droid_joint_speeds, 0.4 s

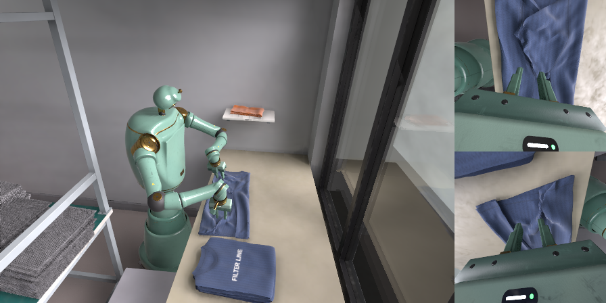R joints 54 51 -54 97 108 -106 -22, 472 -282 910, -1 18 -98, -100 -5 0, 32. L joints 68 20 -88 113 110 -142 50, 374 87 910, 16 28 -95, 98 -13 13, 31. Torso joints 362. Base. Camera 735 -1346 1877, -19 86 -47, 98 22 1

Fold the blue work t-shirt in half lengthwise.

[0.08, -0.17, -0.05, -0.09, -0.03, -0.06, -0.04, 0.71, 0.00, 0.00, 0.00, 0.00, 0.00, 0.00, 0.01, 0.71, 0.000, 0.009, 0.004, -0.128]
